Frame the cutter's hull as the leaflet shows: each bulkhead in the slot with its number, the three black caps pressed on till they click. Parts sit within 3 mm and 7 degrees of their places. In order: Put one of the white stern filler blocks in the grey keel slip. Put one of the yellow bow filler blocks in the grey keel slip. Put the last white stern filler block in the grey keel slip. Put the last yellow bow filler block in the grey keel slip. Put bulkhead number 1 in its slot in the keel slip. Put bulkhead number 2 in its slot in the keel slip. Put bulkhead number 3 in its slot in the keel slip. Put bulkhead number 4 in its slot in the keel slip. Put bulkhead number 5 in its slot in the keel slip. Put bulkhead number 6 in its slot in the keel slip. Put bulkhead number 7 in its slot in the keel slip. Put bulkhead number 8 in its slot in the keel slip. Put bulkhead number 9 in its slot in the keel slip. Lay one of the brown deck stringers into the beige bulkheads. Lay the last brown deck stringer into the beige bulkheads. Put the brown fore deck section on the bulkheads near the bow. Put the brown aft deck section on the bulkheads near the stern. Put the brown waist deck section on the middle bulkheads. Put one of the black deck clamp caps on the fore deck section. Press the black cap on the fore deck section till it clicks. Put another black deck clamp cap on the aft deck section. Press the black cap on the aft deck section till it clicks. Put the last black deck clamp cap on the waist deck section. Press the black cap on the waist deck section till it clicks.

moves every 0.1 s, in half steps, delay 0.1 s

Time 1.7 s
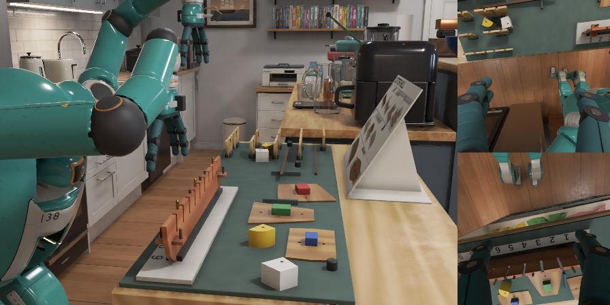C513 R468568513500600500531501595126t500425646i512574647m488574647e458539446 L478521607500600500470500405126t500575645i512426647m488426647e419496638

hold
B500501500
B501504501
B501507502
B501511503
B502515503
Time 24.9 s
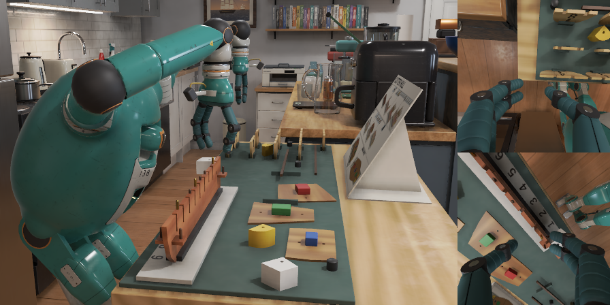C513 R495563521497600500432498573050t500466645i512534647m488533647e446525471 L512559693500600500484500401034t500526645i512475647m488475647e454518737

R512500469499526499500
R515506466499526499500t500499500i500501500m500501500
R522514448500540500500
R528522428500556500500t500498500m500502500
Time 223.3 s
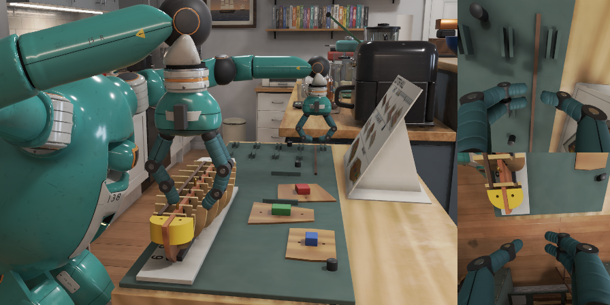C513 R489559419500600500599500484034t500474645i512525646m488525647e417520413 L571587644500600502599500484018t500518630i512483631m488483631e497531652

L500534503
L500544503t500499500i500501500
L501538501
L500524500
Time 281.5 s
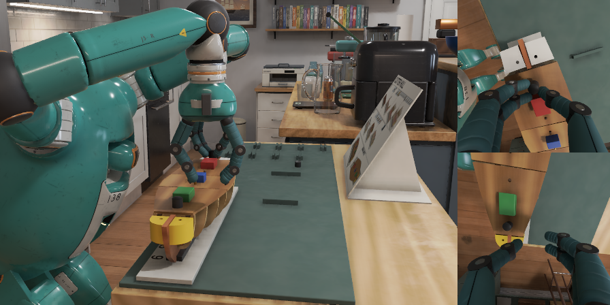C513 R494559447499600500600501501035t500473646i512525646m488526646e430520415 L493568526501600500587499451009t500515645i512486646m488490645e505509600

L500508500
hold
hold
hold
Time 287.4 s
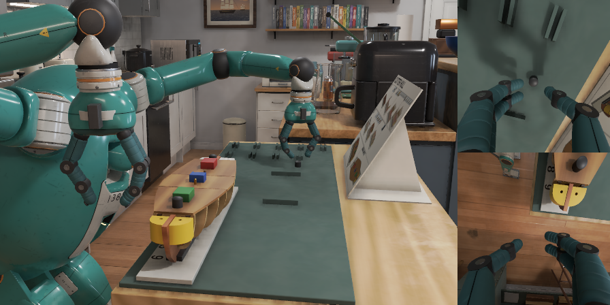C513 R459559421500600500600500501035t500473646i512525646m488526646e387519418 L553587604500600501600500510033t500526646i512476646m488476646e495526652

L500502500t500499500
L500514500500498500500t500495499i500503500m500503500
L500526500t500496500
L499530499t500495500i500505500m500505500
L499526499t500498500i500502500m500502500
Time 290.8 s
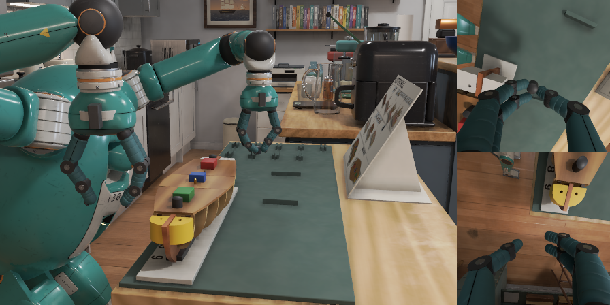C513 R459559421500600500600500501035t500473646i512525646m488526646e387519418 L519569542501600501599499513009t500513645i512484647m488490645e506513615

L462482429
L474486450
L481490463e492486466
L481490463
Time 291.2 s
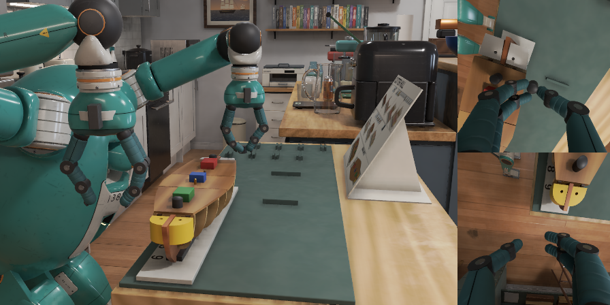C513 R459559421500600500600500501035t500473646i512525646m488526646e387519418 L511565526500600501599499514009t500513645i512484647m488490645e505510601

L475490454499498499500
L469490441i500508497m500501500
L471492444
L479496461
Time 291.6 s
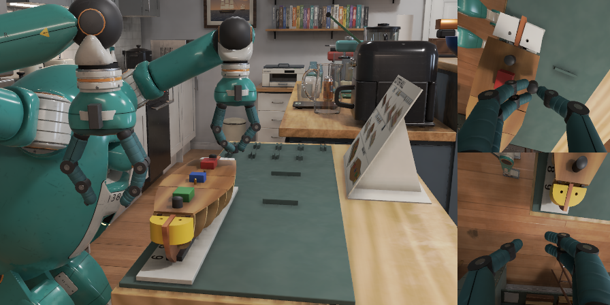C513 R459559421500600500600500501035t500473646i512525646m488526646e387519418 L505562516501600500599499515009t500513645i512484647m488490645e503507591

L481498466
L474498450499498501500
L464498431
L455498416
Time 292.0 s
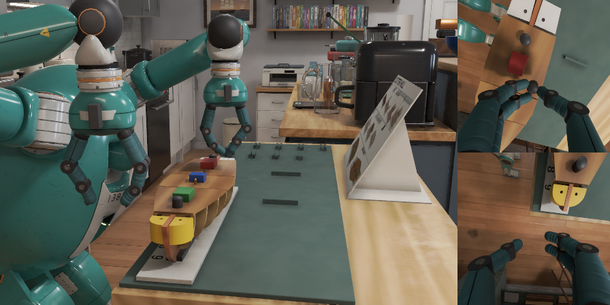C513 R459559421500600500600500501035t500473646i512525646m488526646e387519418 L500562507501600500599499516008t500513645i512485647m488490645e500507582

L452500410
L454504411499498499500
L463510430
L478520457
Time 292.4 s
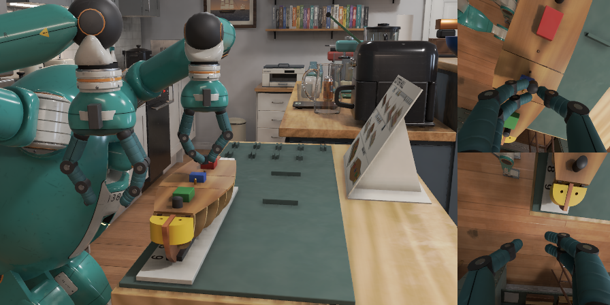C513 R459559421500600500600500501035t500473646i512525646m488526646e387519418 L490562488501600500599499516008t500513645i512485647m488490645e491508563

L490520481
L497510494500500500500
hold
L500500500
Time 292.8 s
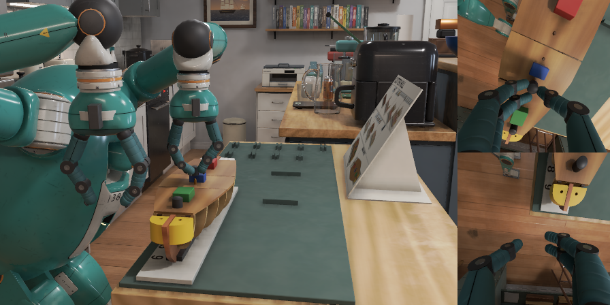C513 R459559421500600500600500501035t500473646i512525646m488526646e387519418 L487565482501600500599499517008t500513645i512485647m488490645e488510557

hold
L501502501
L503504503
L503506503
L501506501
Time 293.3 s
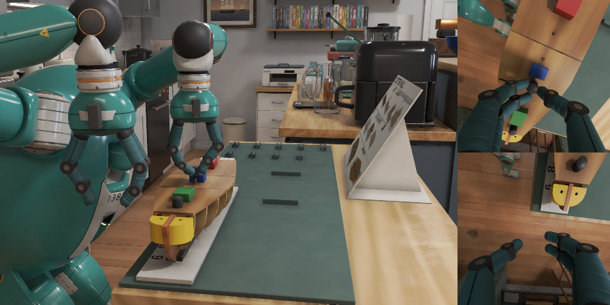C513 R459559421500600500600500501035t500473646i512525646m488526646e387519418 L487566482501600500599499517008t500513645i512485647m488490645e488511557

L500506500
L500508500
L500510500
L500510500
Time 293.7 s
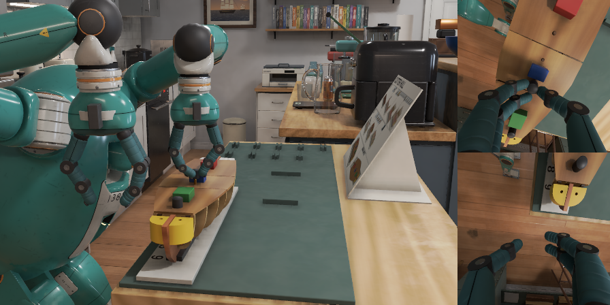C513 R459559421500600500600500501035t500473646i512525646m488526646e387519418 L487567482501600500599499517008t500513645i512485647m488490645e488511557

L500510500
L500508500
L499506501
hold
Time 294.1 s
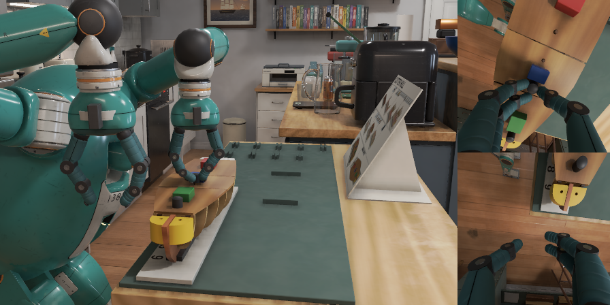C513 R459559421500600500600500501035t500473646i512525646m488526646e387519418 L487569482501600500599499517008t500513645i512485647m488490645e489512557

hold
L500500500
hold
Lt500498499i500504499
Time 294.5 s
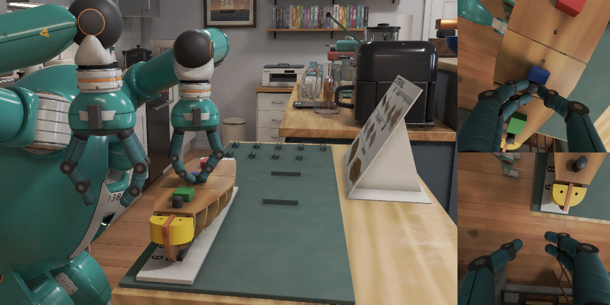C513 R459559421500600500600500501035t500473646i512525646m488526646e387519418 L487569483501600500599499517008t500513645i512485647m488490645e489512558

Lt500501500i500501500
Lt500502500i500498500m500498500
Lt500503500i500497500m500497500
Lt500503500i500496500m500495500
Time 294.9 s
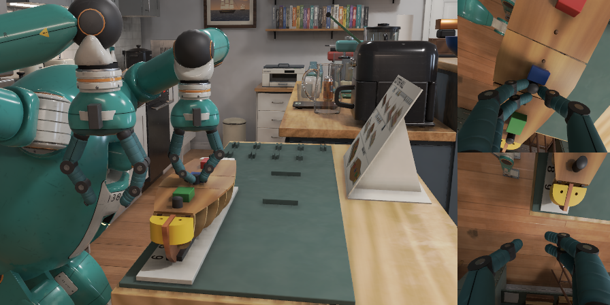C513 R459559421500600500600500501035t500473646i512525646m488526646e387519418 L487569483501600500599499517011t500515645i512484647m488490645e489512558

Lt500506500i500494500m500493501
Li500497500m500492501
Lt500504500
Lt500502500m500496501
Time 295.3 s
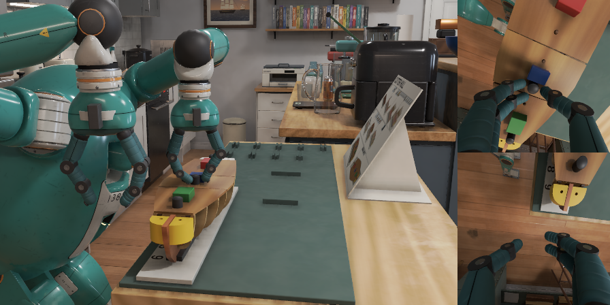C513 R459559421500600500600500501035t500473646i512525646m488526646e387519418 L487569483501600500599499517021t500520645i512479647m488484645e489512558

hold
L500496500m500498501
L500486500
L494480500
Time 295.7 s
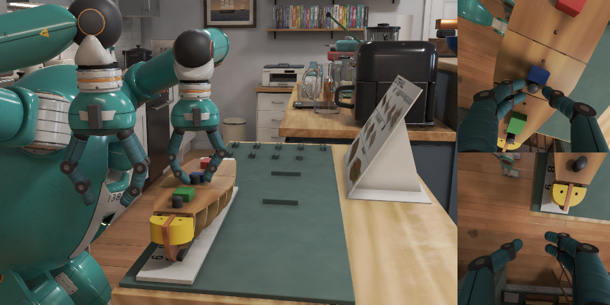C513 R459559421500600500600500501035t500473646i512525646m488526646e387519418 L487569483501600500599499517025t500522645i512479647m488480646e489512558

L482482501
L473488501
L473494501
L482504501
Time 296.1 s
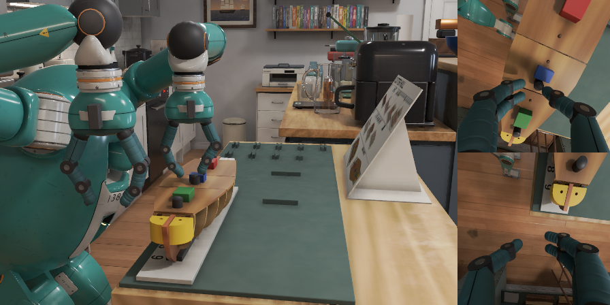C513 R459559421500600500600500501035t500473646i512525646m488526646e387519418 L484566483501600500599499517026t500522645i512479647m488479647e488510558

L493514501
L500520500
L500524500
L497526500
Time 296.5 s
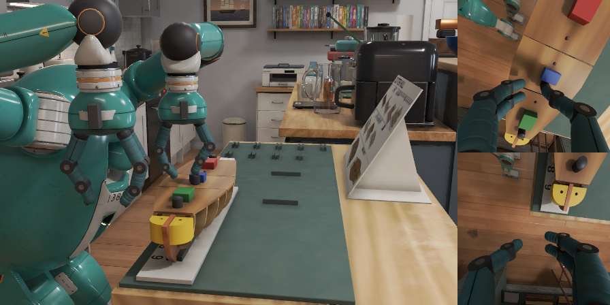C513 R459559421500600500600500501035t500473646i512525646m488526646e387519418 L482566483502600500599498517025t500521645i512479647m488479647e488510558

L497524500t500503502
hold
Lt500504503
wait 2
L497528500t500505504
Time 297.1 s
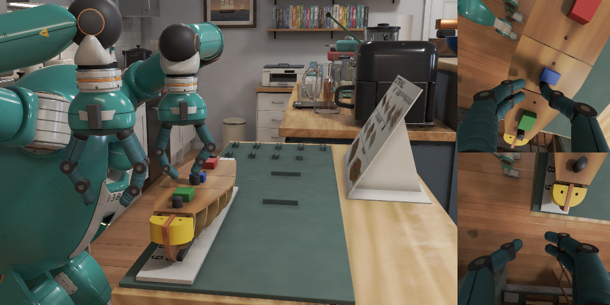C513 R459559421500600500600500501035t500473646i512525646m488526646e387519418 L482567483503600499598497517024t500520644i512479647m488479647e488509558

L497530500
Lt500506504
Lt500507504
hold
Lt500508504
L497530500
L497520500
L500508500t500509504
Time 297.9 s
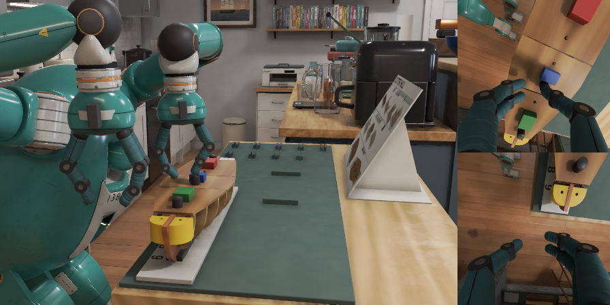C513 R459559421500600500600500501035t500473646i512525646m488526646e387519418 L482566483504600499598496517024t500520645i512479647m488479647e488509558

L510500499t500508503
L521494499t500508502
L528500498t500504500
L526510498499500501500t500496498
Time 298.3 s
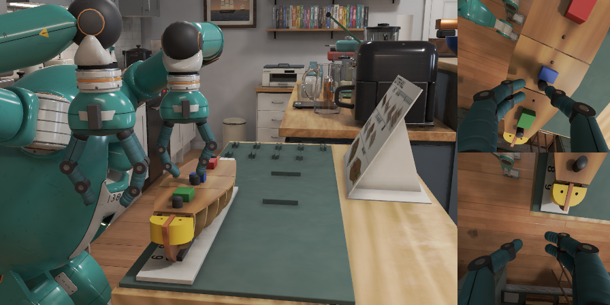C513 R459559421500600500600500501035t500473646i512525646m488526646e387519418 L484566483502600500599498517032t500528649i512479647m488479647e488510557

L516520499t500494497
L506522500t500494498
L500514500
hold
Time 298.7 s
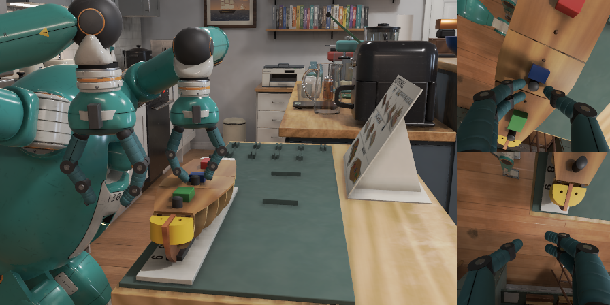C513 R459559421500600500600500501035t500473646i512525646m488526646e387519418 L487569482501600500599499517028t500524646i512479647m488479647e489512558

hold
Lt500494500i500506500m500505500
hold
Lt500494500i500506500m500506500
Lt500495500i500505500m500506500
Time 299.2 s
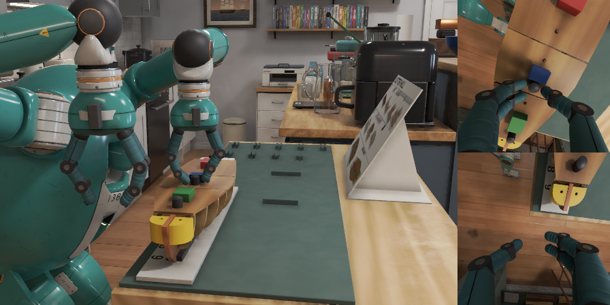C513 R459559421500600500600500501035t500473646i512525646m488526646e387519418 L487569482501600500599499517019t500518646i512482647m488482647e489512558

Lt500496499i500504499m500503499
L500502500t500493497i500506498m500505498
hold
Lt500492497i500507498m500504499
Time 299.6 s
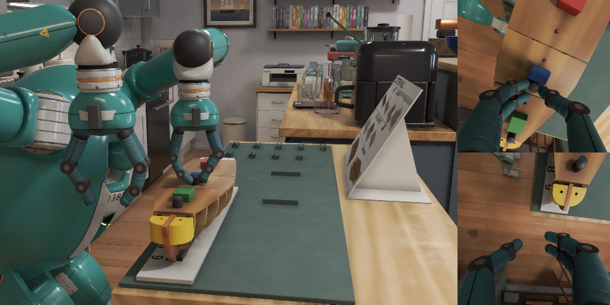C513 R459559421500600500600500501035t500473646i512525646m488526646e387519418 L487569482501600500599499517012t500515646i512485647m488487646e489512558

Lt500493498
hold
L500498500
L500496500
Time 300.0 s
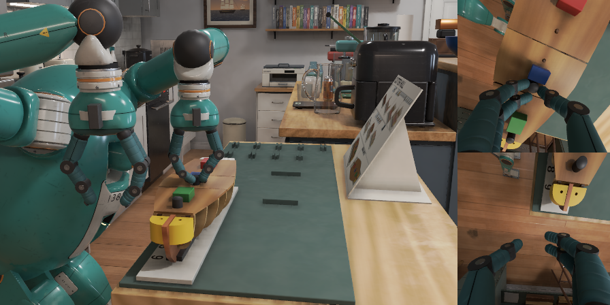C513 R459559421500600500600500501035t500473646i512525646m488526646e387519418 L487569482501600500599499517009t500514646i512485647m488491645e489512558

L499494499t500495498i500506498m500499500
L499492499t500496498i500505498
L499492499t500497499m500498501
Lt500498499i500504498m500498501
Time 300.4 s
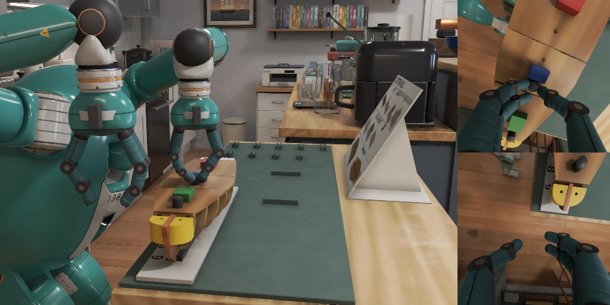C513 R459559421500600500600500501035t500473646i512525646m488526646e387519418 L487568482501600500599499517009t500514645i512485647m488490645e489512557

Lt500497499i500505498
hold
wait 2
L500484503i500502500
L501466504t500499500i500501500
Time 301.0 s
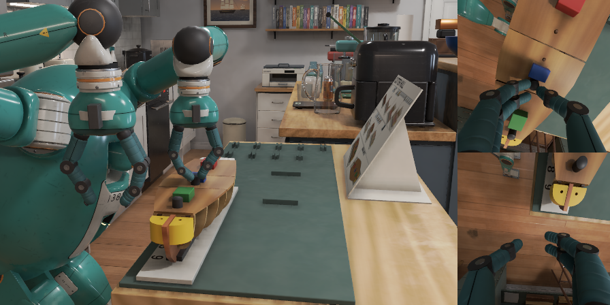C513 R459559421500600500600500501035t500473646i512525646m488526646e387519418 L487568482501600500599499517007t500512645i512488646m488489646e489512557

L504444518t500505500i500495500m500496500
L508432540t500506501m500495501
L513446571t500514501i500486501m500487501
L517472592t500505501i500495501m500495501
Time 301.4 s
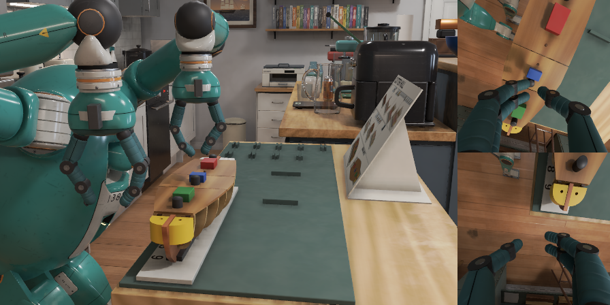C513 R459559421500600500600500501035t500473646i512525646m488526646e387519418 L488555488501600499599499517013t500516645i512485646m488485646e489506562

L521486602t500511500i500489500m500489500
L521486602t500503500i500497500m500497500
L519486604t500511500i500489500m500489500
L518486602t500503500i500497500m500497500
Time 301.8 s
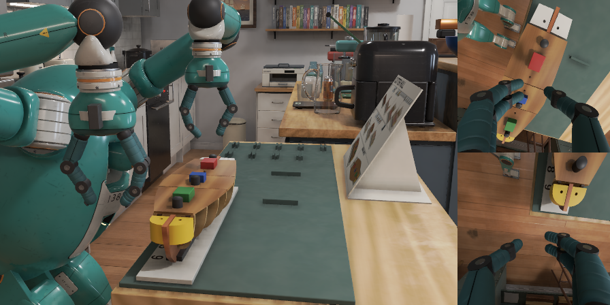C513 R459559421500600500600500501035t500473646i512525646m488526646e387519418 L493551510501600499599499517032t500525646i512476646m488476647e497502583

L519488604t500510500i500490500m500489500
L521488602t500503500i500497500m500497500e505498601
L519486601500502500500t500510500i500489500m500489500e497496598
L517488592t500503500i500497500m500497500
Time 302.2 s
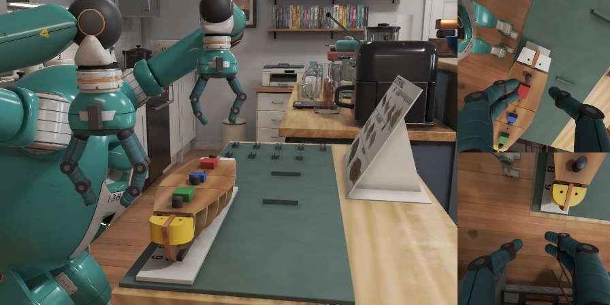C513 R459559421500600500600500501035t500473646i512525646m488526646e387519418 L497549533501600499599499517047t500533646i512468647m488468647e501501605

L513490568t500510500i500489500m500489500
L509496544t500513500i500488500m500487500
L505498520
hold
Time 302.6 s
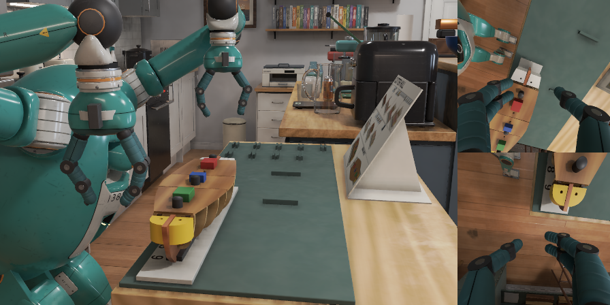C513 R459559421500600500600500501035t500473646i512525646m488526646e387519418 L500547546501600499599499516070t500544646i512457647m488457647e500502620

hold
hold
hold
hold
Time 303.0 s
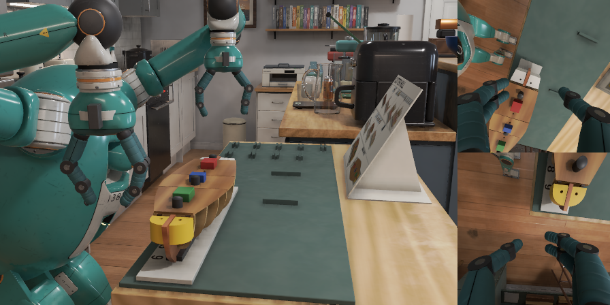C513 R459559421500600500600500501035t500473646i512525646m488526646e387519418 L500547546501600499599499516080t500549646i512453647m488452647e499502621

hold
hold
hold
hold
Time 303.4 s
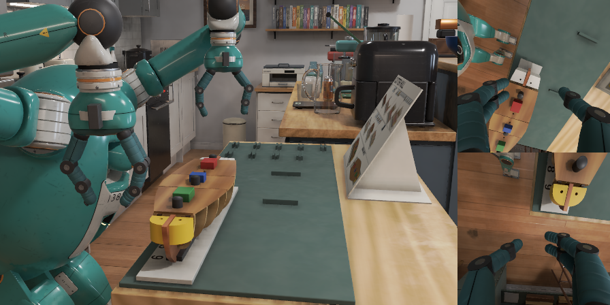C513 R459559421500600500600500501035t500473646i512525646m488526646e387519418 L500547546501600499599499516080t500549646i512453647m488452647e499502621

hold
hold
hold
hold
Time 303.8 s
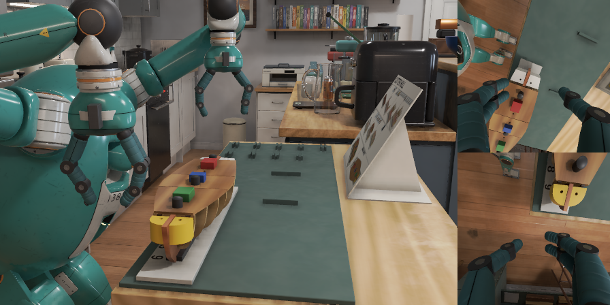C513 R459559421500600500600500501035t500473646i512525646m488526646e387519418 L500547546501600499599499516080t500549646i512453647m488452647e499502621

done
